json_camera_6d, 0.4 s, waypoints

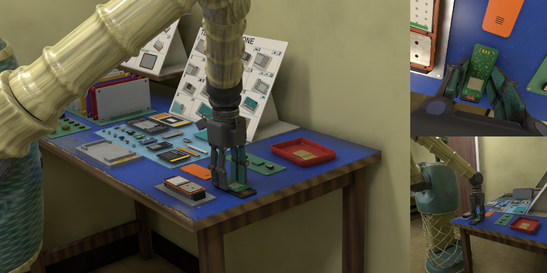R 58 97 1631, 6 95 32, 80 -24 55, 45. Base. Camera 645, -6 -95 -32
{"arm": {"position": [0.058, 0.097, 1.631], "rotation": [-0.598, -0.219, 0.771, 0.799, -0.236, 0.553], "gripper": 0.045}, "base": [0.000, 0.000, 0.000]}

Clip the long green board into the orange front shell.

{"arm": {"position": [0.058, 0.098, 1.631], "rotation": [-0.598, -0.219, 0.771, 0.799, -0.237, 0.553], "gripper": 0.036}, "base": [0.000, 0.000, 0.000]}
